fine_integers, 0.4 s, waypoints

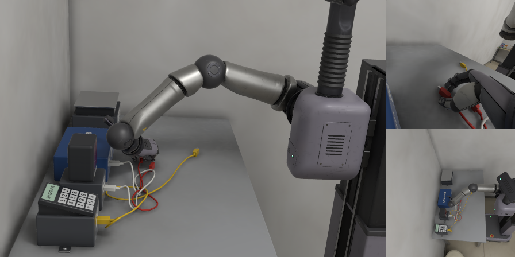R 513 -174 16, 18 -59 -79, -92 -39 9, 23, tips 12 21 105, 20 57 105, 6 57 105, -8 33 56. Base. Camera 495 1254 649, -8 -93 -35, -100 6 6
51304,-17375,1608,22112,-14115,6843,2303,1234,2140,10450,2021,5707,10504,573,5700,10539,-834,3343,5578,0,0,0

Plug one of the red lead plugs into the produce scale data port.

51308,-17368,1399,22125,-14125,6847,1422,1234,2640,10450,2021,5307,10504,578,5189,10526,-833,3303,5526,2,2,0
